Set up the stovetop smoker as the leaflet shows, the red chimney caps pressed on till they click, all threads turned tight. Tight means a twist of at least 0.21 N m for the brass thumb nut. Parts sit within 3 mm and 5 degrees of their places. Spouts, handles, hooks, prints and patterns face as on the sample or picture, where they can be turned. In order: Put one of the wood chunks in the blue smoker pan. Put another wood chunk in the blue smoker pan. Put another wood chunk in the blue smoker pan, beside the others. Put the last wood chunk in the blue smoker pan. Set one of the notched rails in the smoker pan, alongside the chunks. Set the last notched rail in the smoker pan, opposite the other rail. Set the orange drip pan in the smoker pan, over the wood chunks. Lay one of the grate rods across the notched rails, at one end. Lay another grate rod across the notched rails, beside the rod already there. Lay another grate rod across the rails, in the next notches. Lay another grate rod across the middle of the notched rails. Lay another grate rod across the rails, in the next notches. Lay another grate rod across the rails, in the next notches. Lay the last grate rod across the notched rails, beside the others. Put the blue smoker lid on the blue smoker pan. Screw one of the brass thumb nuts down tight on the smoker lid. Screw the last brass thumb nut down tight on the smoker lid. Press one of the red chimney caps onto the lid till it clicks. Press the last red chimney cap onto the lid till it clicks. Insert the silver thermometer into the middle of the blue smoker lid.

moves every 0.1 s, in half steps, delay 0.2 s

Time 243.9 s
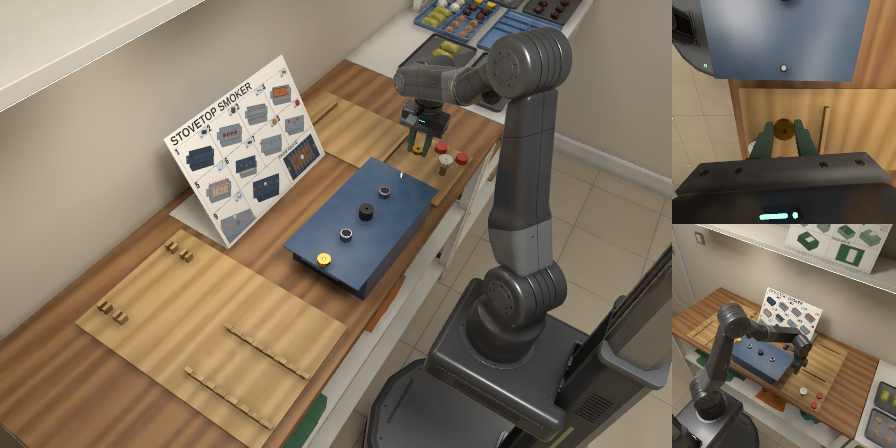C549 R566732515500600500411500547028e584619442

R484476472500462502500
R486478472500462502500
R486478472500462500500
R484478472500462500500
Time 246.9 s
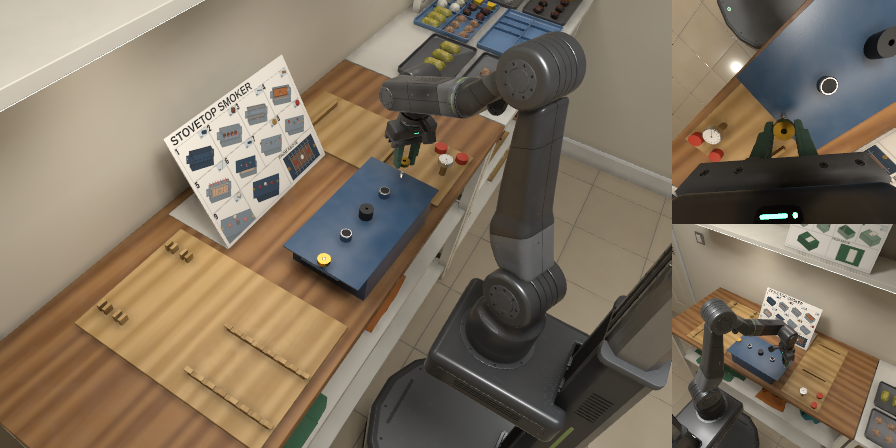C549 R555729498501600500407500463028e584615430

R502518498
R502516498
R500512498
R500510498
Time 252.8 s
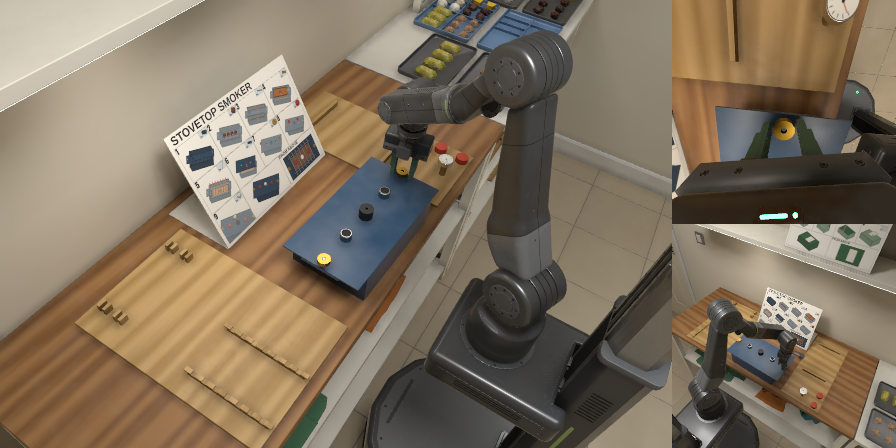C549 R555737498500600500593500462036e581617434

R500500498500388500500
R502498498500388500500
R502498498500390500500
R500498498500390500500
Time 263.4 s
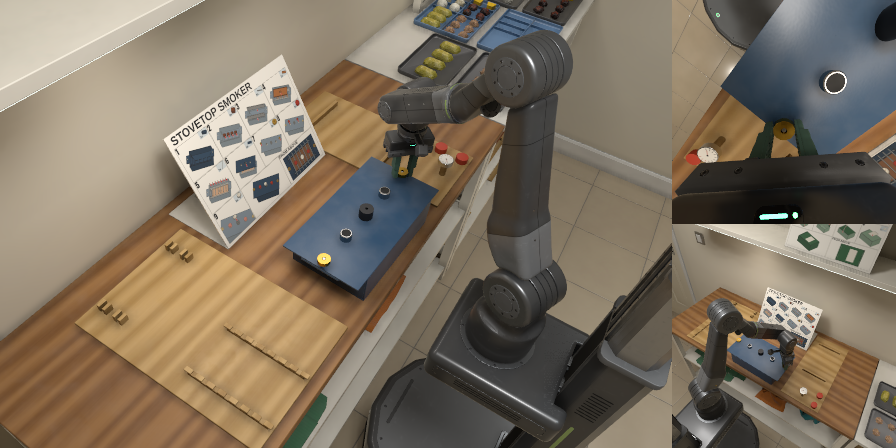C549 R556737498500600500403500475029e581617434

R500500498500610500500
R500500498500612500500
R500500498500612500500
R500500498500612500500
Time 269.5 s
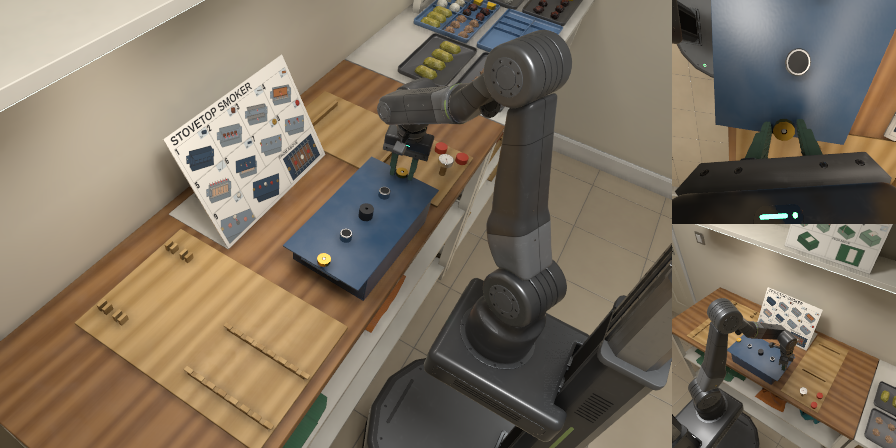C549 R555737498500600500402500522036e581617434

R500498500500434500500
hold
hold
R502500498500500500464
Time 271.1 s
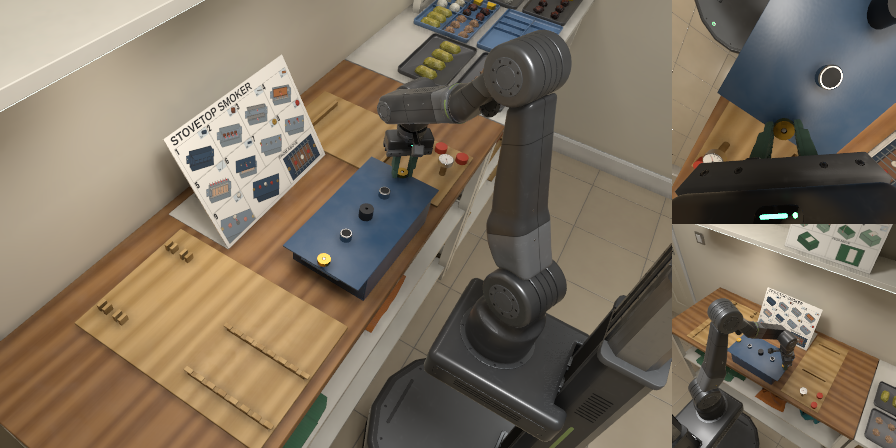C549 R555737499500600500400500495028e581617435

R500498498500612500500
R500498498500612500500
R500498498500612500500
R500498498500610500500
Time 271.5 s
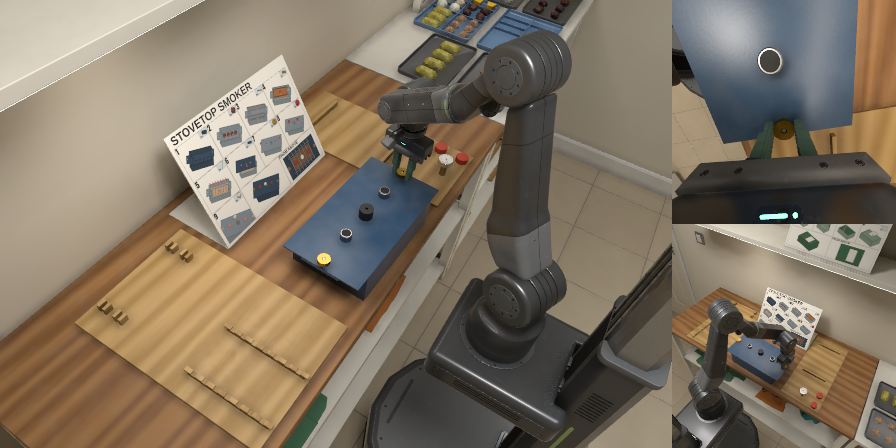C549 R555737499500600500422500562028e581617435

R500498498500610500500
R500498498500612498500
R500498498500612498500
R500498498500612500500
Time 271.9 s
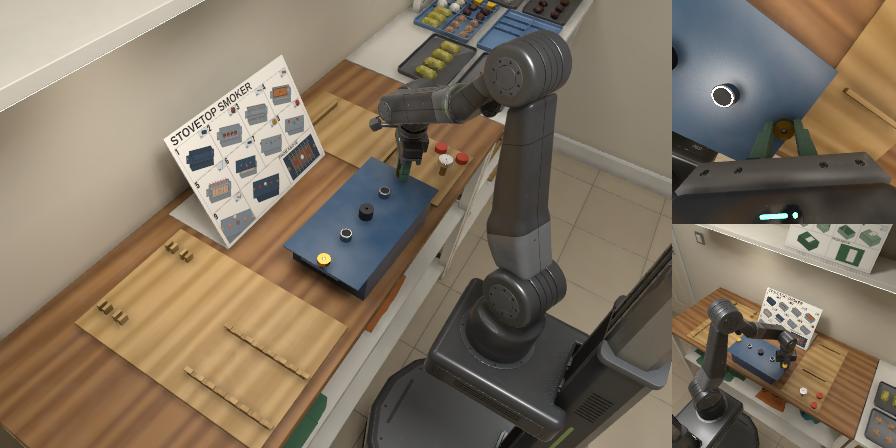C549 R555737499500600500503500600028e581617435

R500498498500612500500
R500498498500610500500
R500498498500610500500
R500498498500612500500
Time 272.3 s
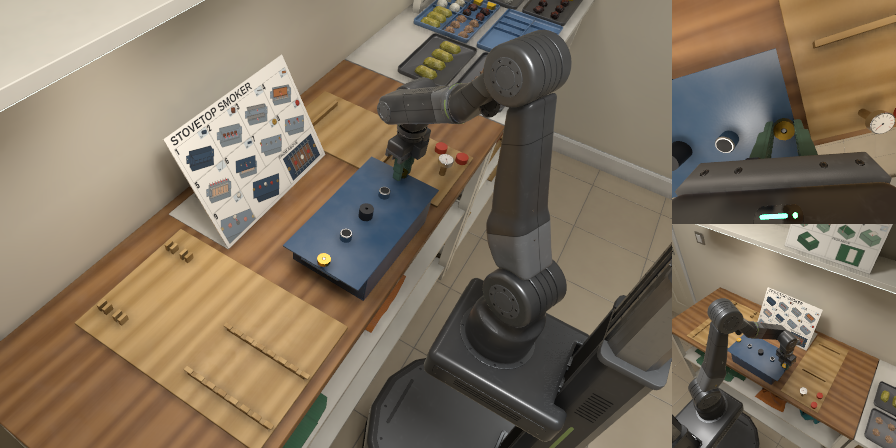C549 R555737499500600500576500565028e581617435

R500498498500612500500
R500498498500612500500
R500498498500612500500
R500498498500612498500
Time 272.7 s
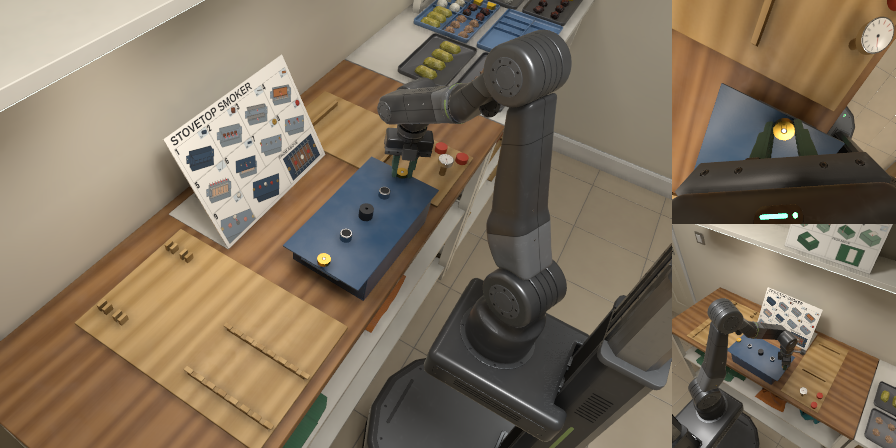C549 R555737499500600500599500488028e581617435

R500498498500610498500
R500498498500610500500
R500498498500612500500
R500498498500612500500
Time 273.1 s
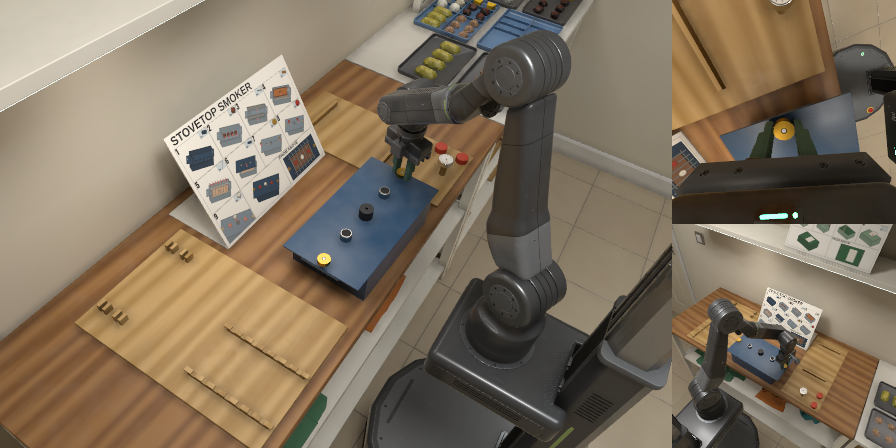C549 R555737499500600500566500425028e581617435

R500498498500612500500
R500498498500612500500
R500498498500604500500
R500498498500564500500
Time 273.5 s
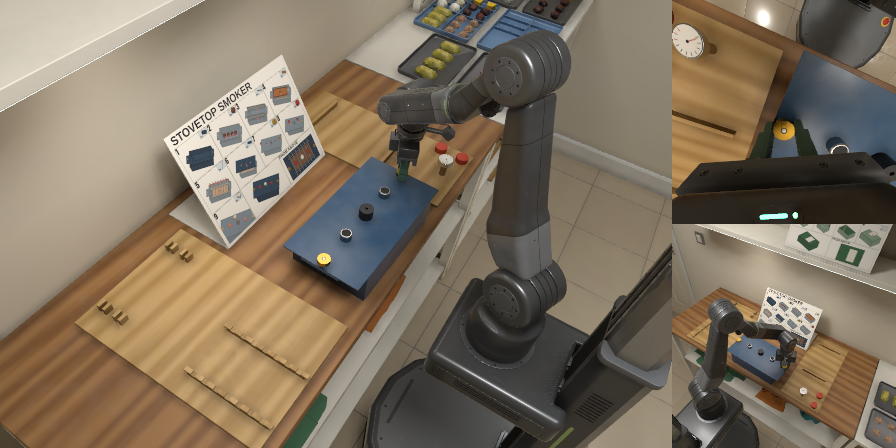C549 R555737499500600500489500401028e581617435

R500498498500524500500
hold
hold
R500498498500500500510
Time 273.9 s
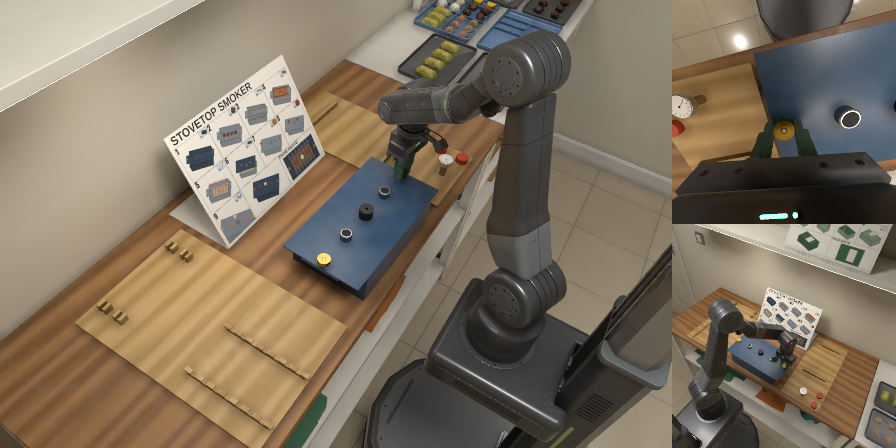C549 R555738499500600500435500424028e581617435

R500498498500500500508
hold
hold
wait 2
R500500498500492500500
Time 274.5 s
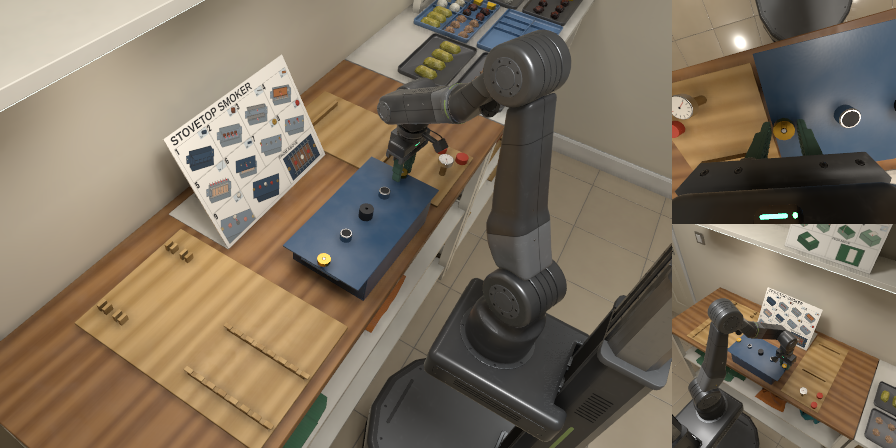C549 R555737499500600500434500425036e581617435

R500500498500454500500
R500500498500414500500
R500498498500396500500
R500498498500394500500
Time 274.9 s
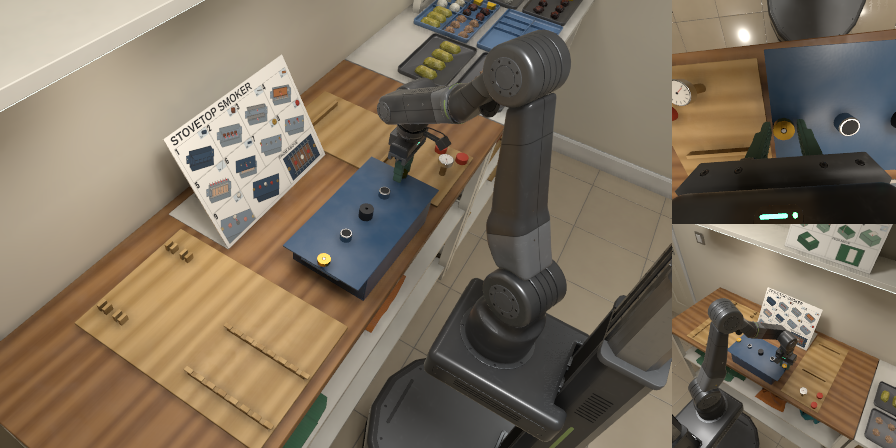C549 R555738499500600500453500412036e581617435

R500498498500392500500
R500498498500392502500
R500498498500392502500
R502500498500392500500
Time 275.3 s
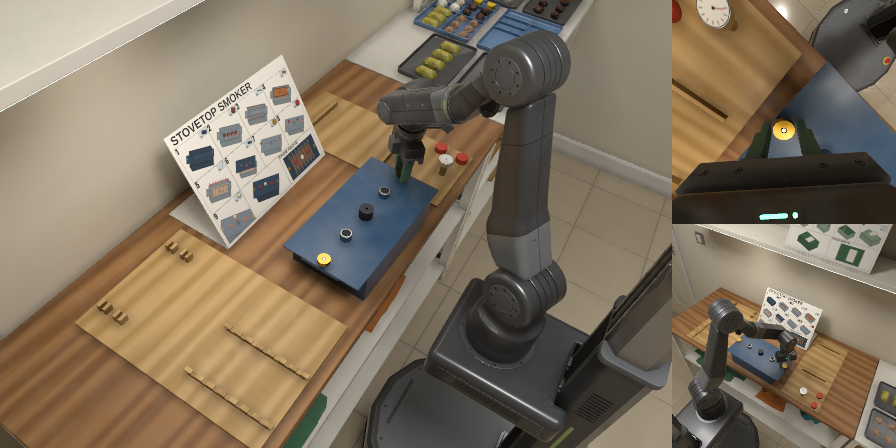C549 R555737498500600500531500405036e581617435

R500500498500392500500
R500500498500392500500
R500498498500392500500
R500498498500392500500
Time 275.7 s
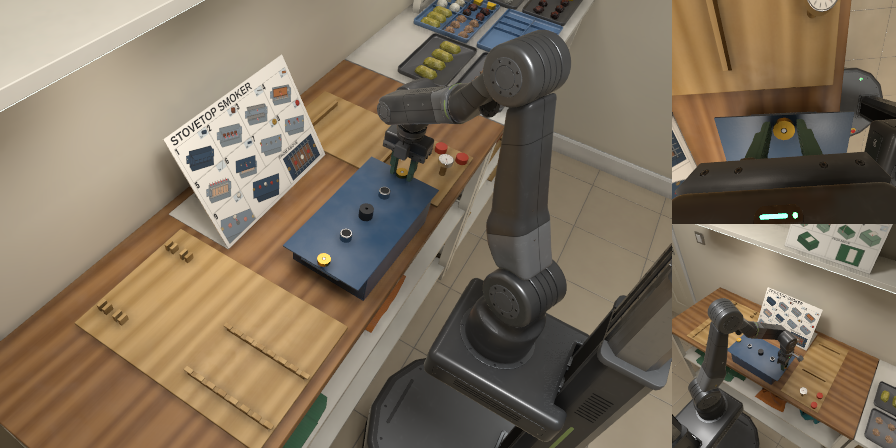C549 R555738498500600500585500448036e581617435

R500498498500392500500
R500498498500394500500
R500498498500394500500
R500500498500392500500
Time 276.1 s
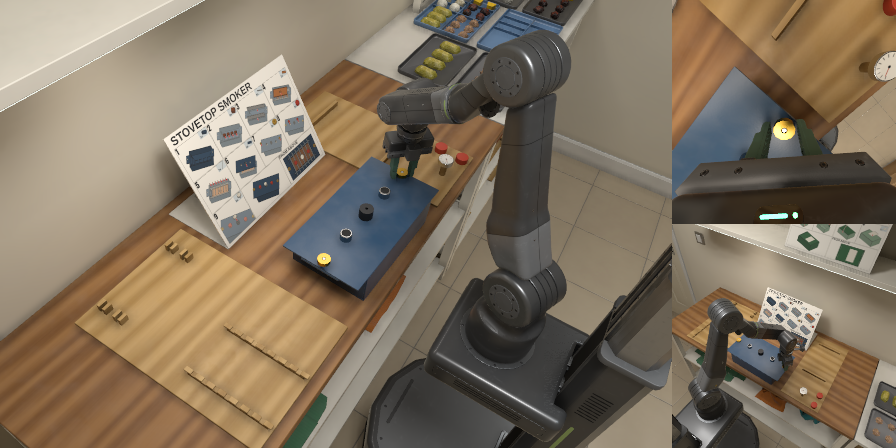C549 R555737498500600500594500535036e581617435

R500500498500392500500
R500500498500392500500
R500498498500392500500
R502498498500392500500
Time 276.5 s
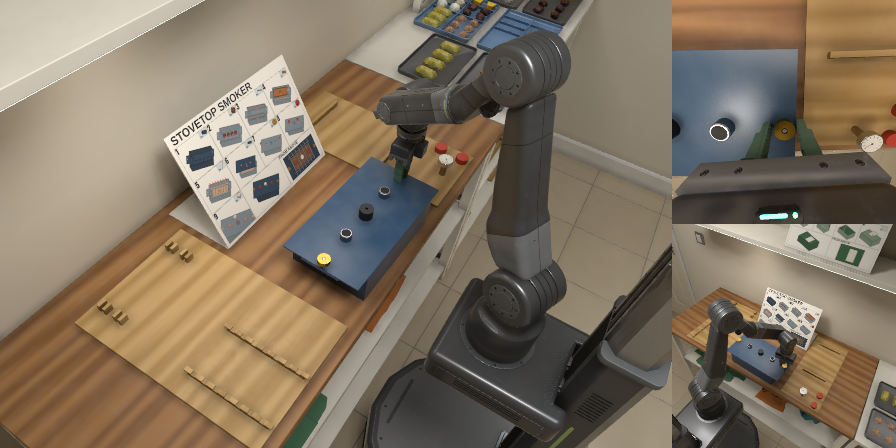C549 R555738498500600500541500591036e581617435

R502498498500392500500
R500500498500392500500
R500500498500392502500
R500498498500400502500
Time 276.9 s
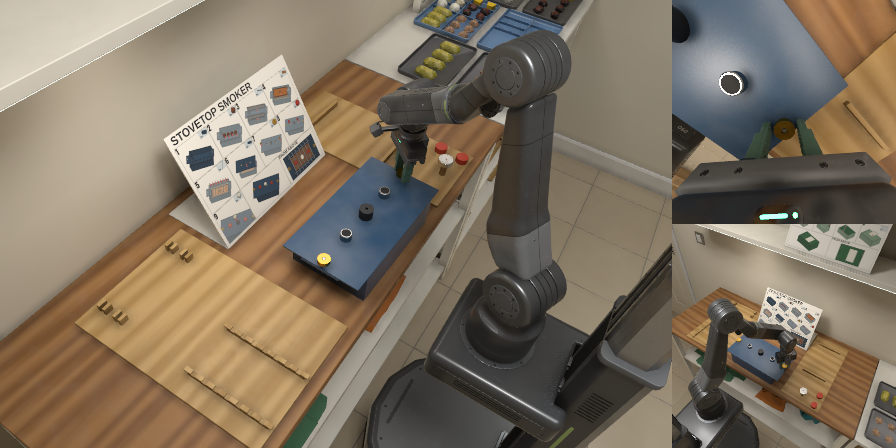C549 R556737498500600500462500593036e581617435

R500498500500438500500
R500498498500476500500
hold
R500498498502500500464
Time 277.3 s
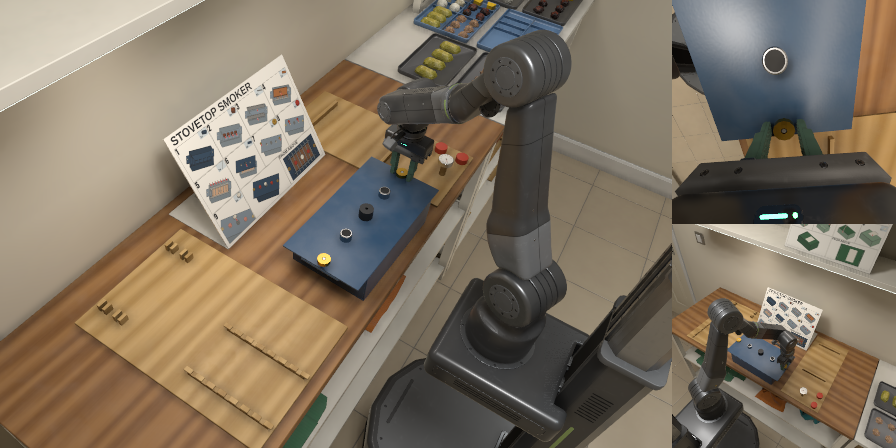C549 R555737498500600500418500558036e581617435

hold
hold
hold
hold
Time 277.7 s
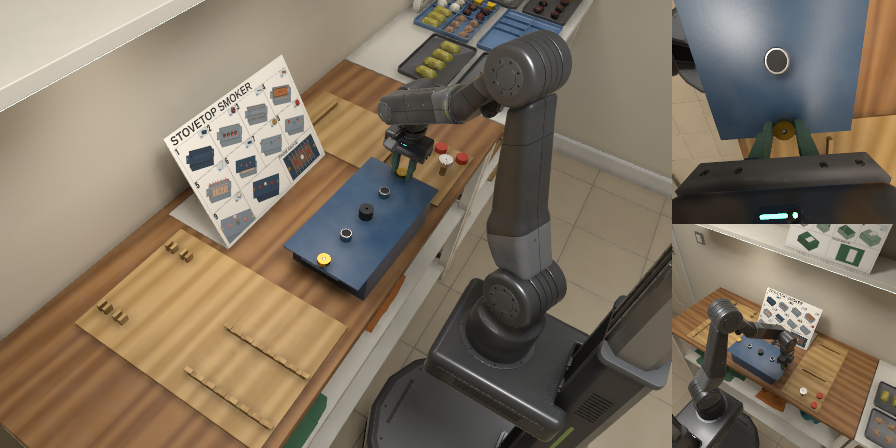C549 R555737498500600500417500556027e581617434

hold
R502500498500546500500
R502500498500592500500
R502500498500608500500
R502500498500608500500
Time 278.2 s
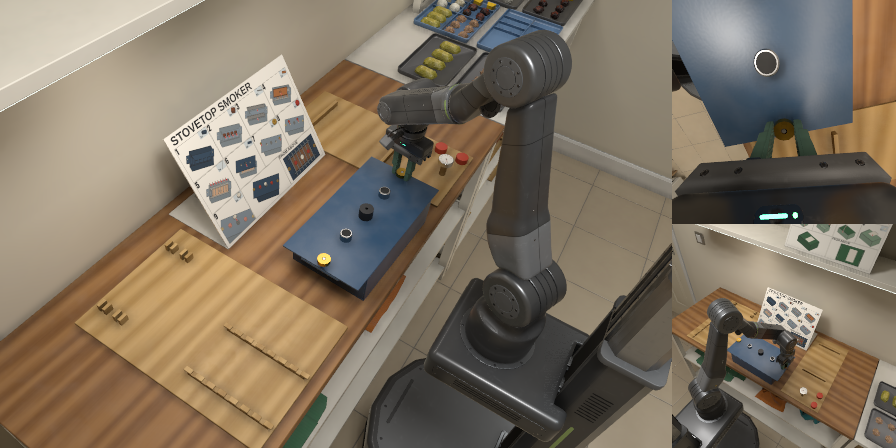C549 R555737498500600500432500573027e581617434

R502500498500608500500
R502500498500610500500
R503500497500610500500
R503500497500610500500
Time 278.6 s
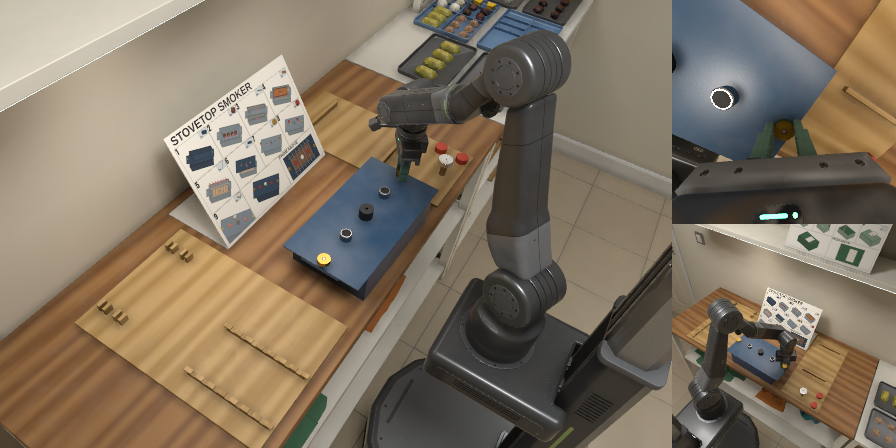C549 R555737499500600500506500600027e581617434

R503500497500610500500
R501500496500608500500
R501500496500608500500
R501500496500610500500
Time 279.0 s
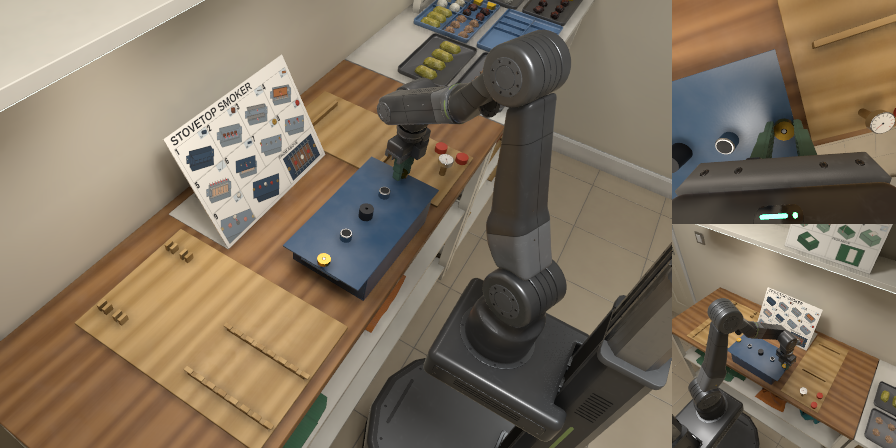C549 R555737499500600500577500564027e581617435

R501500496500612500500
R501500496500604500500
R500500498500568500500
R500500498500528500500
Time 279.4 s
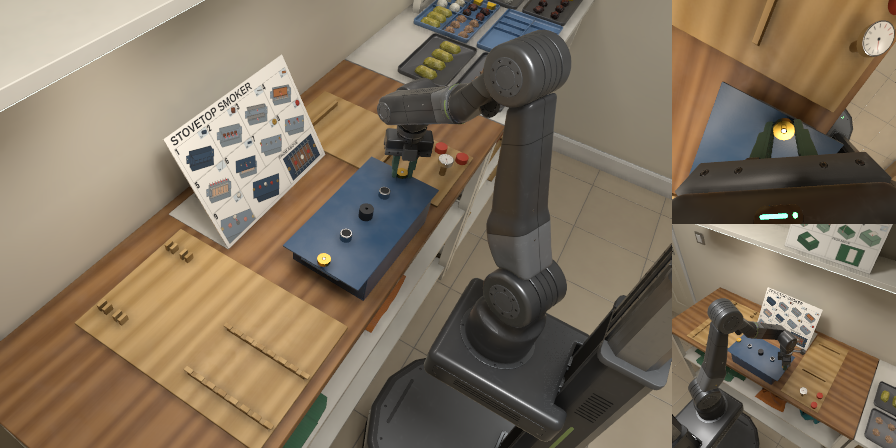C549 R556738499500600500600500500028e581617435

hold
hold
R500498498500530500500
R500498498500556500500
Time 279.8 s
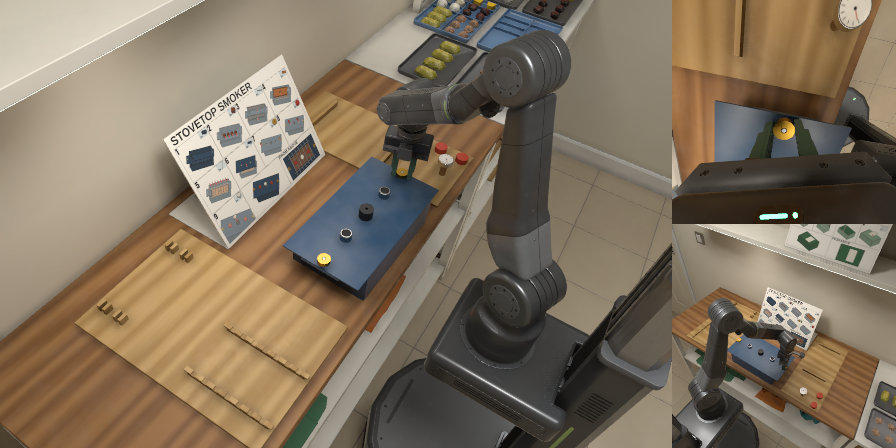C549 R555738498500600500596500471029e581617435

R500500498500542500500
hold
R500500498500502500500
hold
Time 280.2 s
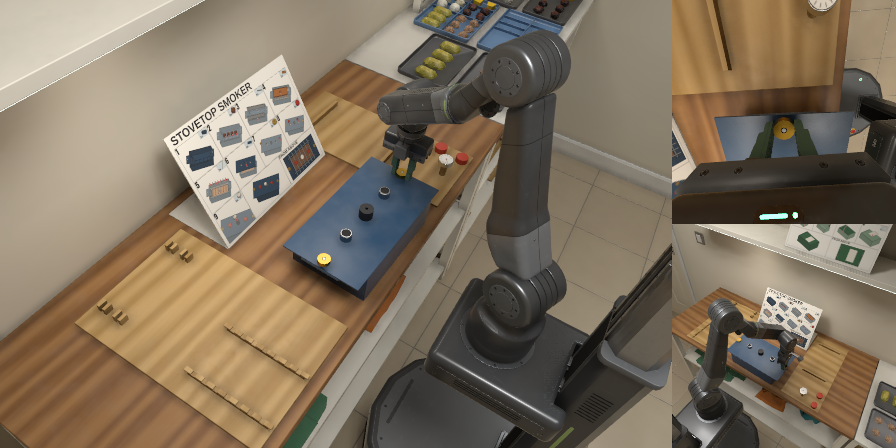C549 R555738498500600500585500447028e581617435

R500500498500500500512
hold
hold
hold
R500496498
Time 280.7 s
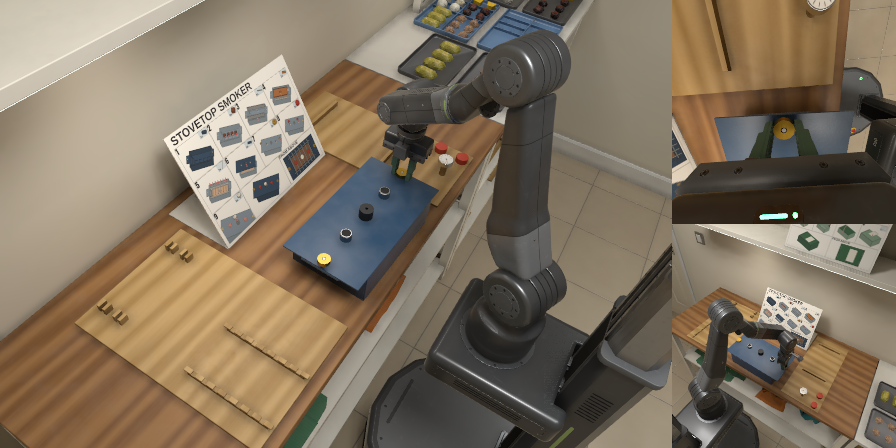C549 R555738498500600500585500447039e581617435

R502482498
R503468503502500500511
R516462522502496500500
R531466544500494500500
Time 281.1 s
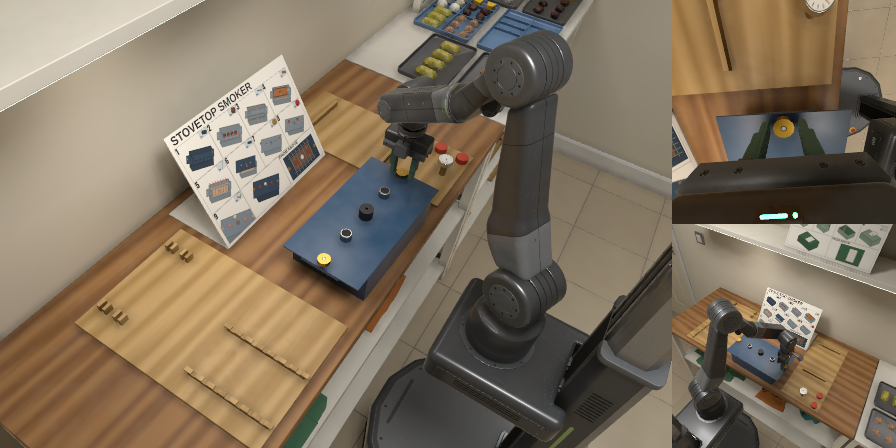C549 R556735498500600500585499447049e581617434

R548486564498492500500
R555506576500492500500
R558516580500492500500
R558520580500490500500
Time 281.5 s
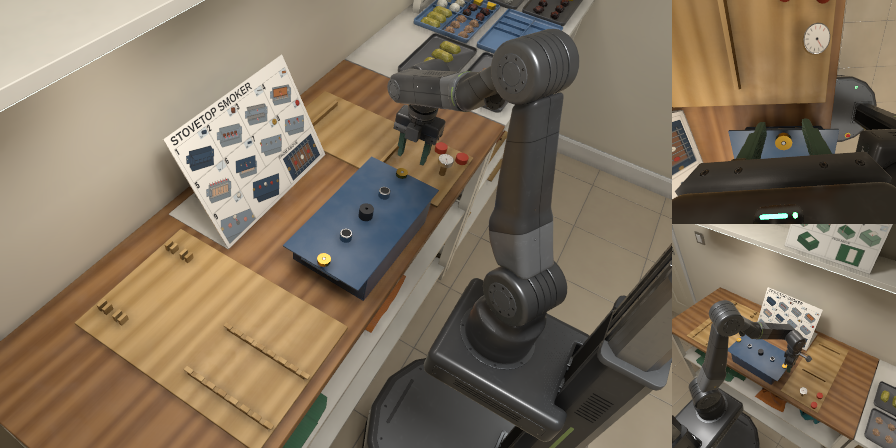C549 R563731509500600500587500451051e584617436

R558520580502490500500
R558520580502490500500
R558520580502490498500
R557522578500492498500
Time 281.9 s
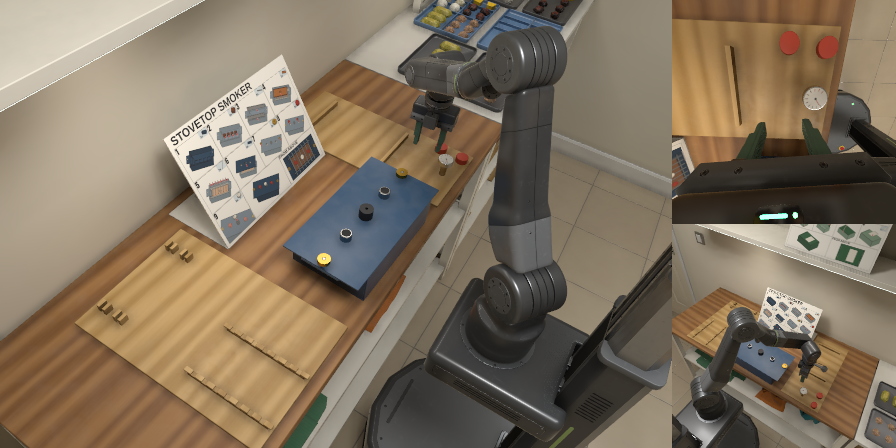C549 R576735527499600500590500457051e586622450

R554524573500492500500
R549528566502492500500
R533532546502494498500
R519534525502496498500
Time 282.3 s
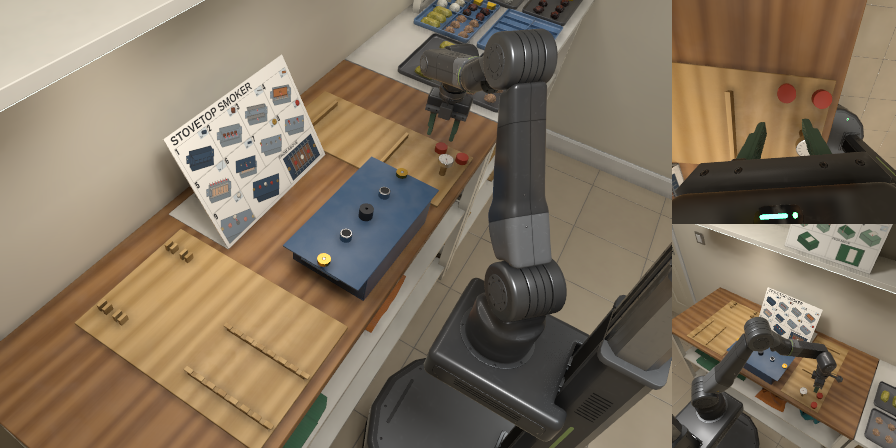C549 R588740544500600499593500463051e589631465

R507528508
R502520500
R500510498
hold
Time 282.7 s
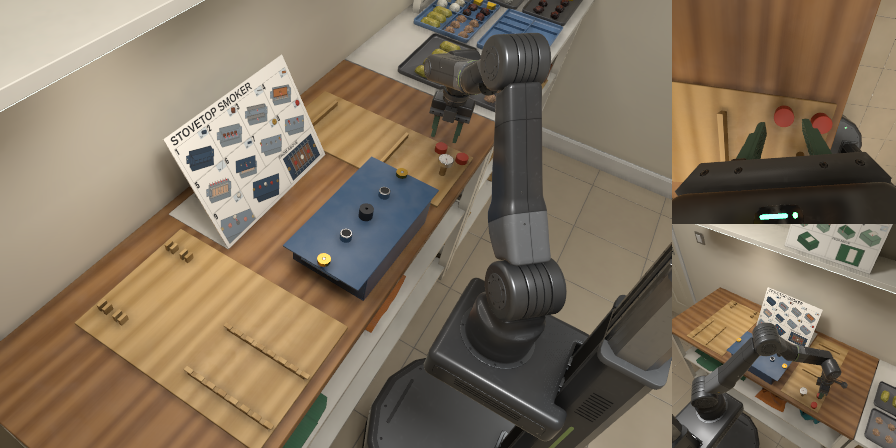C549 R591747549500600500594500466051e591637472

hold
hold
R501512496
R499526496
R498534498
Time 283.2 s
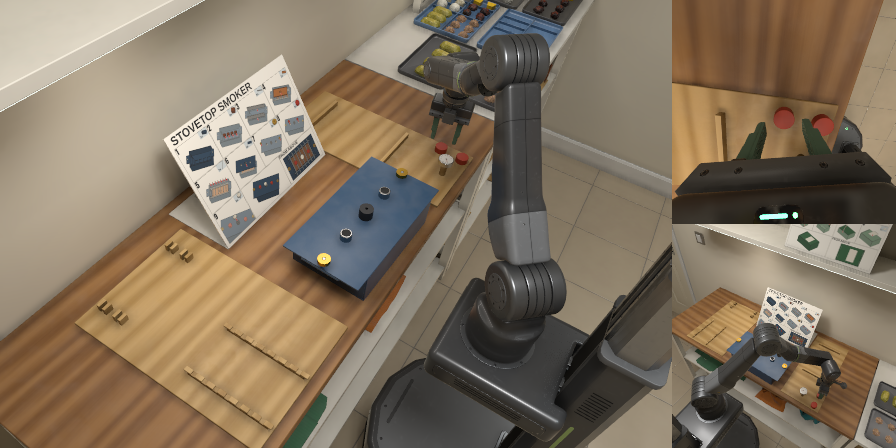C549 R591748549500600500594500466051e590637473

R500532498
R501526496
R500518498
R500508498
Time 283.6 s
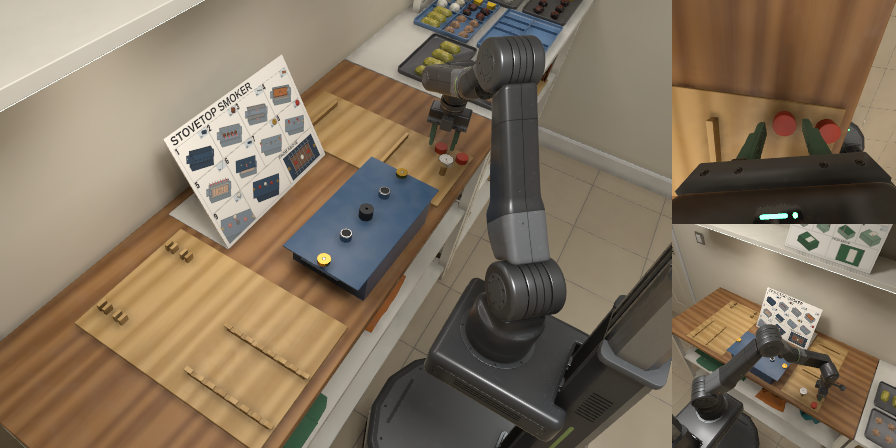C549 R591755549500600500594500466051e590640475

hold
hold
R500498498500500500460
R500498498500500500460
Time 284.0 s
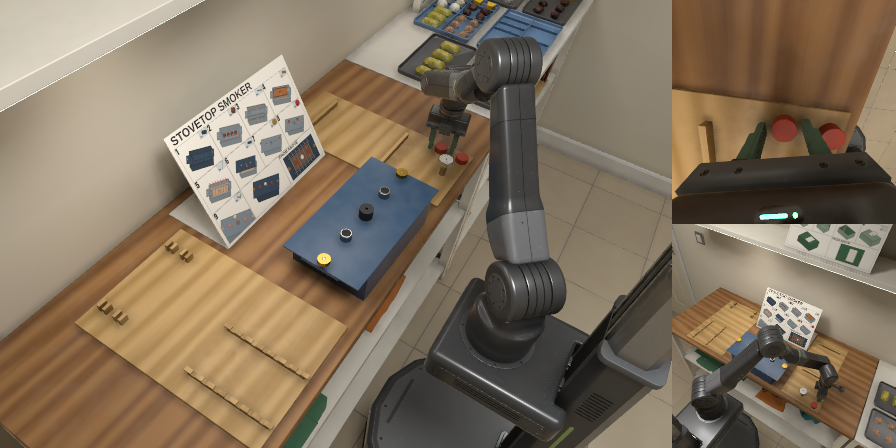C549 R591758549500600500594500466051e590641476

R500498498500500500460
R500498498500500500460
R500498498500500500490
R501498496500500500490
R501498496500500500490
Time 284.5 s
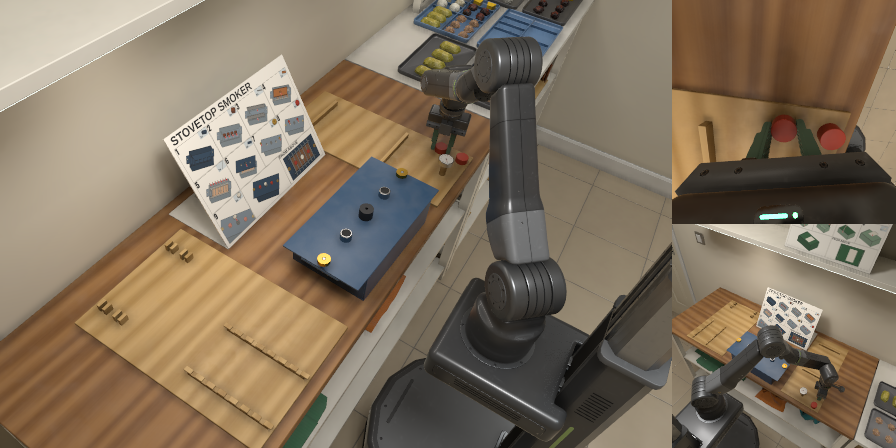C549 R591758549500600500594500466034e590641477

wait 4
R500482498
R499462496
R491442484
R480432469
R466432450
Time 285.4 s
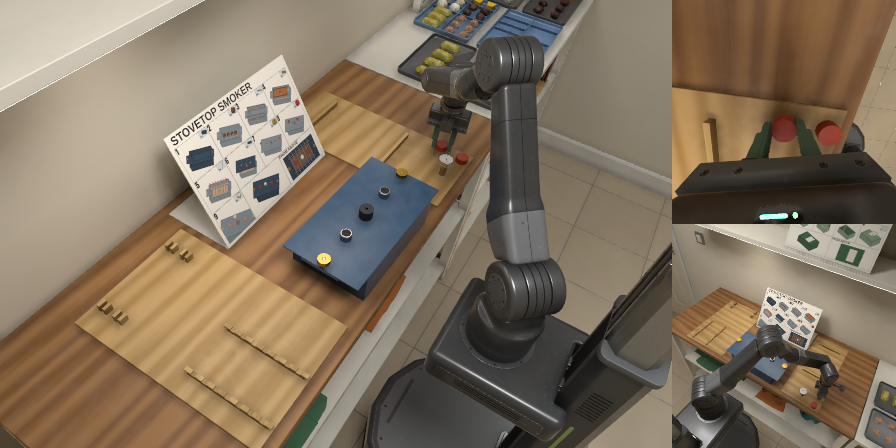C549 R591756549500600500594500466034e590640475

R453442432
R446454421
R445462416
R445466414
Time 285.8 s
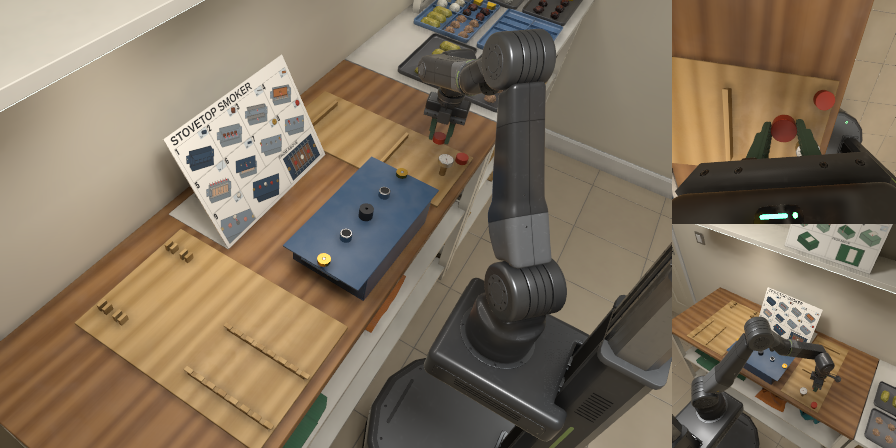C549 R584741539501600500594500466034e588630463

R443466416
R443466416
R443468416
R443468414
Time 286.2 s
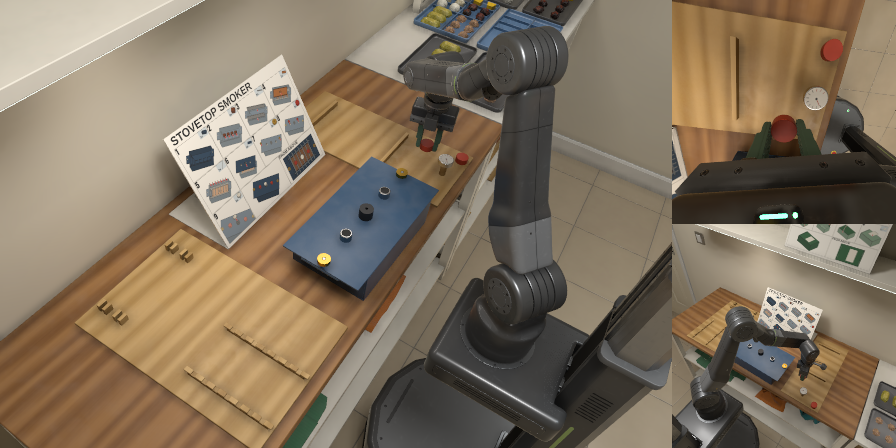C549 R572733521501600500594500466034e585621447

R443466414
R443466416
R443468416
R444472418
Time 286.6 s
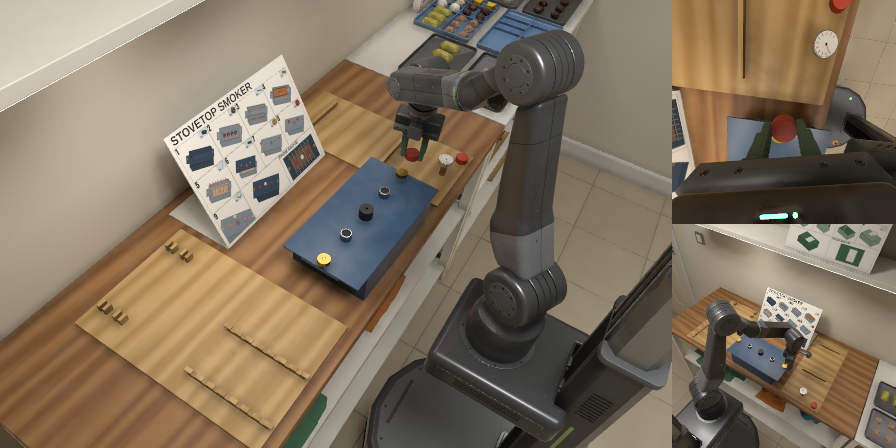C549 R561727506501600500594499466034e585615432

R449478423
R460492440
R473506457
R486518479
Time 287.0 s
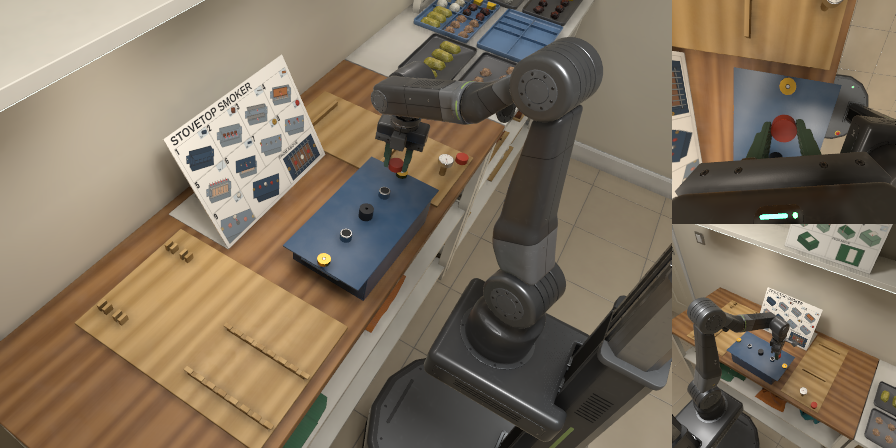C549 R547721486501600500594499466034e587612420

R495518493
R500512500
hold
hold
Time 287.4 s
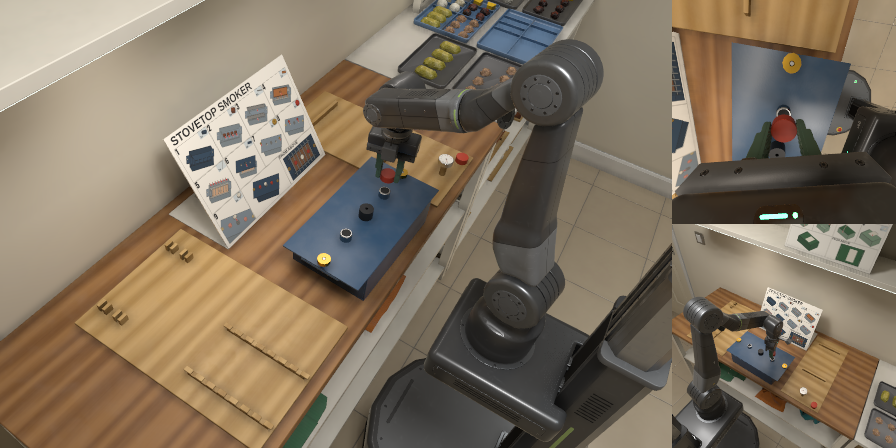C549 R543723480500600500594500466034e586612418

hold
hold
hold
R500500500
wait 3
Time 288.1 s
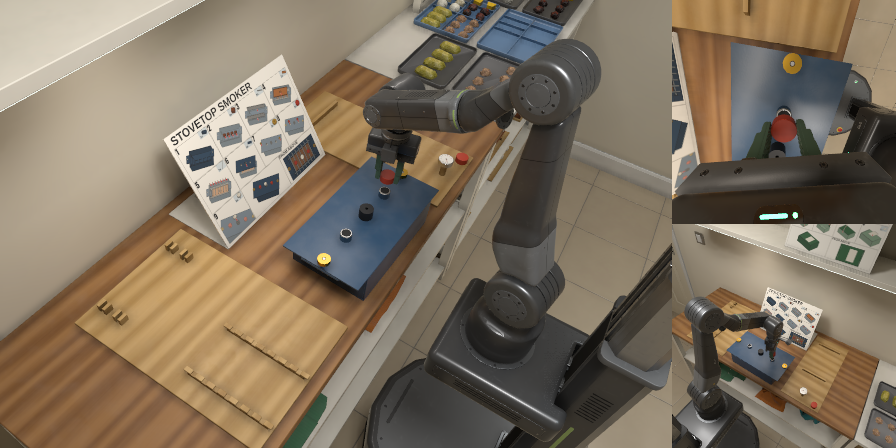C549 R543724481500600500594500466034e586612419

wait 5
R502514498
R502528498
R500536498
R500534498
R500530498
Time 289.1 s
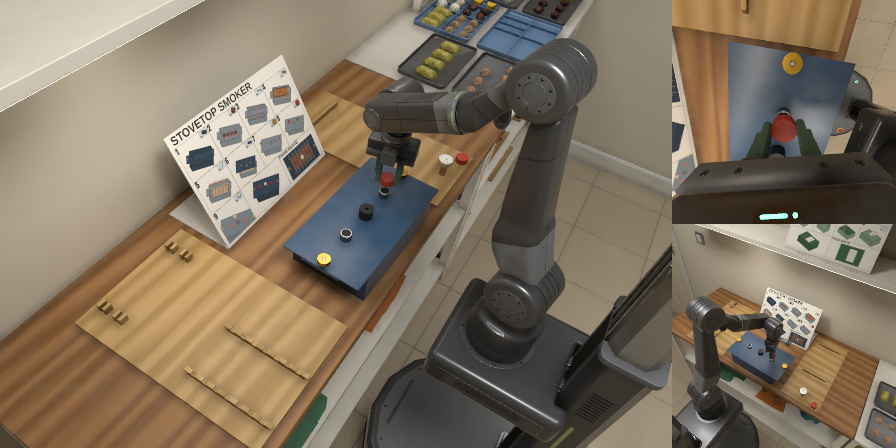C549 R544727481501600500594499466034e584612420

R500524498
R500520498
R502514498
R502506500
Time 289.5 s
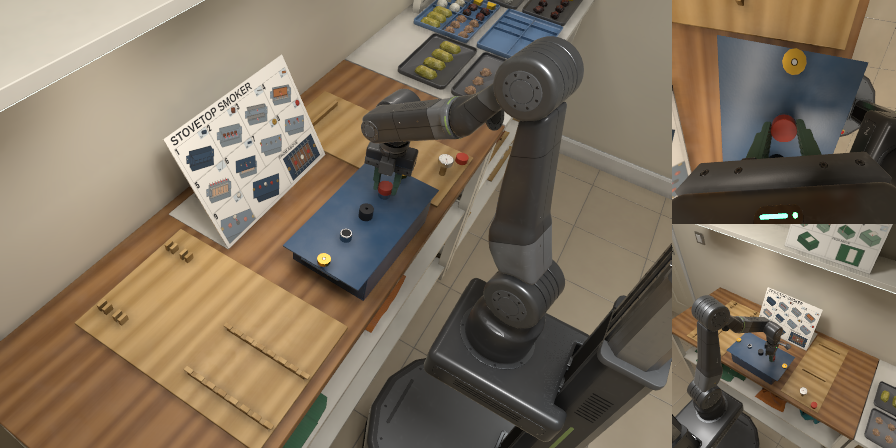C549 R543734481500600500594500466034e581614423

hold
R500502498
hold
R500504498
R500508498
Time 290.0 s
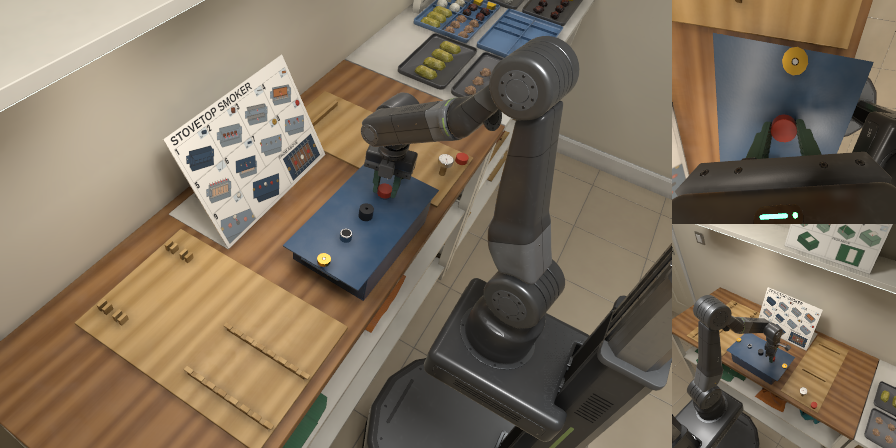C549 R544736481500600500594500466034e580614424

R502514498
R502518498
R502524498
R500526498
R502526498
